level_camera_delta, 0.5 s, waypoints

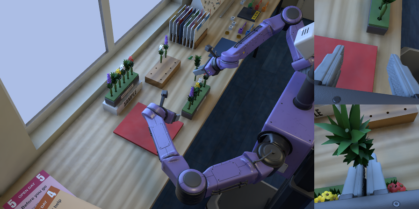R 206 1053 1122, -61 70 37, 51 0 86, 9. L 65 1078 869, 36 72 60, 86 0 -51, 68. Base. Camera 1225, 0 76 65, 100 -1 0

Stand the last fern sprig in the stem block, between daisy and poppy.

R537542479499500499499 L500500500500500500500 B500500500
